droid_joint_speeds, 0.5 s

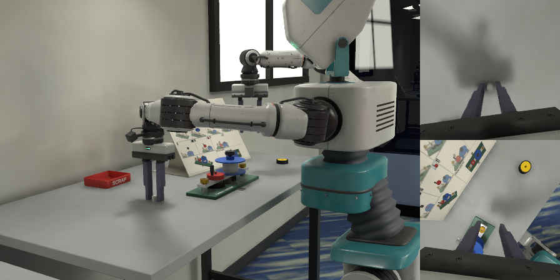R joints 127 35 -110 93 -61 91 116, 461 -176 172, 0 0 -100, -89 -46 0, 50. L joints 98 43 -101 83 -84 86 -46, 533 269 14, 0 0 -100, 100 8 0, 32. Torso joints 288. Base. Camera -409 1271 394, 58 -80 -15, -81 -59 -2

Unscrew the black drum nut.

[-0.05, -0.57, 0.08, -0.21, 0.13, -0.13, 0.33, 0.61, 0.00, 0.00, 0.00, 0.00, 0.00, 0.00, 0.00, 0.75, 0.002, 0.000, 0.000, 0.000]
